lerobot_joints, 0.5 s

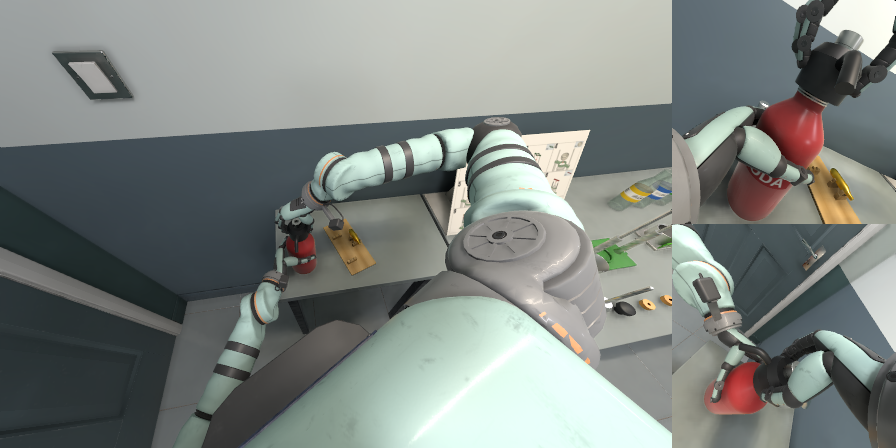R joints 51 73 -62 129 74 -54 34, 387 -166 200, 5 -3 -100, 59 81 0, 42, tips 13 10 104, 17 64 105, 5 65 105. L joints 13 -1 -45 80 -155 12 -125, 385 -178 97, -1 -96 -27, -100 1 -1, 74, tips 16 -2 106, 19 -89 101, 5 -86 106. Torso joints 327. Base. Head -36 52. Camera 76 -46 668, 46 -37 -81, -59 -81 3
{"right_j1.pos": 50.9, "right_j2.pos": 72.6, "right_j3.pos": -62.5, "right_j4.pos": 128.8, "right_j5.pos": 73.7, "right_j6.pos": -54.2, "right_j7.pos": 33.5, "right_grip.pos": 52, "right_thumb_x.pos": 13.3, "right_thumb_y.pos": 9.7, "right_thumb_z.pos": 104.3, "right_index_x.pos": 17.2, "right_index_y.pos": 63.7, "right_index_z.pos": 105.4, "right_middle_x.pos": 4.7, "right_middle_y.pos": 65.3, "right_middle_z.pos": 105.2, "left_j1.pos": 13.5, "left_j2.pos": -1.4, "left_j3.pos": -45.4, "left_j4.pos": 79.6, "left_j5.pos": -154.9, "left_j6.pos": 11.9, "left_j7.pos": -125.4, "left_grip.pos": 91, "left_thumb_x.pos": 15.6, "left_thumb_y.pos": -1.5, "left_thumb_z.pos": 106.0, "left_index_x.pos": 18.5, "left_index_y.pos": -89.1, "left_index_z.pos": 101.3, "left_middle_x.pos": 4.9, "left_middle_y.pos": -86.3, "left_middle_z.pos": 105.6, "t1.pos": 327.1, "forward.pos": 0.0, "left.pos": 0.0, "turn_left.pos": 0.0, "pan.pos": -36.1, "tilt.pos": 51.6}

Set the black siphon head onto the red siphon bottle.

{"right_j1.pos": 57.9, "right_j2.pos": 66.7, "right_j3.pos": -64.5, "right_j4.pos": 108.8, "right_j5.pos": 130.3, "right_j6.pos": -69.4, "right_j7.pos": -46.8, "right_grip.pos": 33, "right_thumb_x.pos": 17.0, "right_thumb_y.pos": 50.6, "right_thumb_z.pos": 89.7, "right_index_x.pos": 16.7, "right_index_y.pos": 35.2, "right_index_z.pos": 95.3, "right_middle_x.pos": 5.7, "right_middle_y.pos": 52.4, "right_middle_z.pos": 101.8, "left_j1.pos": 13.6, "left_j2.pos": -1.4, "left_j3.pos": -45.5, "left_j4.pos": 78.9, "left_j5.pos": -154.5, "left_j6.pos": 11.6, "left_j7.pos": -125.2, "left_grip.pos": 73, "left_thumb_x.pos": 13.6, "left_thumb_y.pos": -38.5, "left_thumb_z.pos": 103.0, "left_index_x.pos": 16.8, "left_index_y.pos": -69.9, "left_index_z.pos": 105.1, "left_middle_x.pos": 3.9, "left_middle_y.pos": -69.3, "left_middle_z.pos": 105.0, "t1.pos": 327.0, "forward.pos": 0.0, "left.pos": 0.1, "turn_left.pos": 0.0, "pan.pos": -36.0, "tilt.pos": 51.6}
